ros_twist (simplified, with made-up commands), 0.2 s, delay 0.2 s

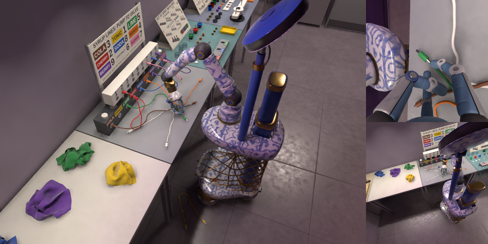R 365 83 891, -51 27 -82, 71 -40 -58, 26, tips 0 29 102, 15 8 147, -15 9 147. Base. Camera -143 1226 2169, 27 -62 -74, -92 -39 -1

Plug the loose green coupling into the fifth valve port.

twist: {linear: {x: -0.016, y: 0.008, z: -0.017}, angular: {x: -0.01, y: 0.00, z: -0.05}}
gripper: {position: 0.025}
thumb: {thumb_x: 0.000, thumb_y: 0.000, thumb_z: 0.000}
index: {index_x: 0.000, index_y: 0.000, index_z: 0.000}
middle: {middle_x: 0.000, middle_y: 0.000, middle_z: 0.000}
cmd_vel: {linear: {x: 0.000, y: 0.000}, angular: {z: 0.00}}
